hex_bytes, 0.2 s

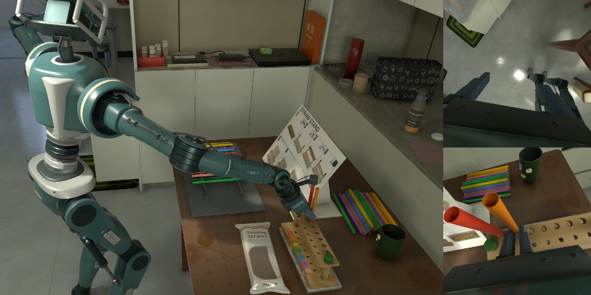R 329 873 1037, 63 77 12, 20 -1 -98, 10. L -518 670 1821, 0 100 0, 66 0 -75, 110. Base. Camera 1766, 2 52 85, 100 -4 0

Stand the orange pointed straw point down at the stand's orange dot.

8027FD80280380A802DF8800800800800800800000800800800
